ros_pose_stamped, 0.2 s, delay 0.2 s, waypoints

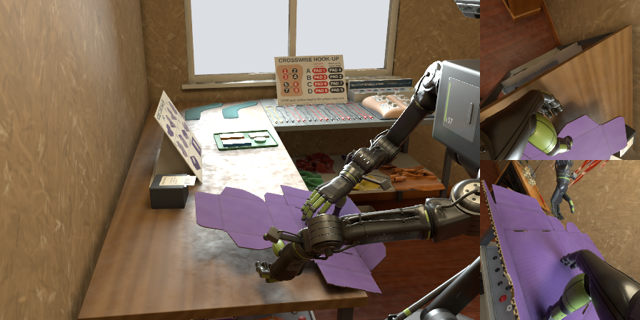R 456 -29 782, 36 -1 -93, 75 60 28, 96, tips 14 -13 123, 21 106 124, 4 107 125, -13 107 122, -28 104 102. L 667 221 848, 32 -93 -18, -24 -26 94, 52, tips 15 -13 124, 21 -80 125, 4 -80 125, -12 -81 122, -28 -83 109. Base. Camera 802 1171 1447, -8 -93 -36, -100 9 -2
right_pose: {position: {x: 0.4564, y: -0.0291, z: 0.7819}, orientation: {x: 0.442, y: 0.879, z: 0.076, w: 0.164}}
right_gripper: {position: 0.0960}
right_thumb: {thumb_x: 0.0140, thumb_y: -0.0126, thumb_z: 0.1228}
right_index: {index_x: 0.0209, index_y: 0.1058, index_z: 0.1241}
right_middle: {middle_x: 0.0040, middle_y: 0.1069, middle_z: 0.1251}
right_ring: {ring_x: -0.0126, ring_y: 0.1068, ring_z: 0.1217}
right_little: {little_x: -0.0285, little_y: 0.1043, little_z: 0.1023}
left_pose: {position: {x: 0.6667, y: 0.2208, z: 0.8481}, orientation: {x: 0.767, y: 0.006, z: 0.205, w: 0.608}}
left_gripper: {position: 0.0522}
left_thumb: {thumb_x: 0.0149, thumb_y: -0.0132, thumb_z: 0.1242}
left_index: {index_x: 0.0212, index_y: -0.0805, index_z: 0.1254}
left_middle: {middle_x: 0.0040, middle_y: -0.0803, middle_z: 0.1252}
left_ring: {ring_x: -0.0124, ring_y: -0.0810, ring_z: 0.1217}
left_little: {little_x: -0.0275, little_y: -0.0831, little_z: 0.1089}
base: {forward: 0.0000, left: 0.0000, turn_left: 0.000}

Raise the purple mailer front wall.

right_pose: {position: {x: 0.4566, y: -0.0301, z: 0.7757}, orientation: {x: 0.443, y: 0.878, z: 0.079, w: 0.164}}
right_gripper: {position: 0.0956}
right_thumb: {thumb_x: 0.0200, thumb_y: -0.0106, thumb_z: 0.1238}
right_index: {index_x: 0.0210, index_y: 0.1061, index_z: 0.1236}
right_middle: {middle_x: 0.0039, middle_y: 0.1048, middle_z: 0.1260}
right_ring: {ring_x: -0.0125, ring_y: 0.1073, ring_z: 0.1211}
right_little: {little_x: -0.0280, little_y: 0.1042, little_z: 0.1025}
left_pose: {position: {x: 0.6674, y: 0.1594, z: 0.8439}, orientation: {x: 0.767, y: 0.006, z: 0.204, w: 0.608}}
left_gripper: {position: 0.0512}
left_thumb: {thumb_x: 0.0150, thumb_y: -0.0131, thumb_z: 0.1242}
left_middle: {middle_x: 0.0039, middle_y: -0.0809, middle_z: 0.1252}
left_ring: {ring_x: -0.0124, ring_y: -0.0808, ring_z: 0.1216}
base: {forward: 0.0002, left: 0.0000, turn_left: 0.000}
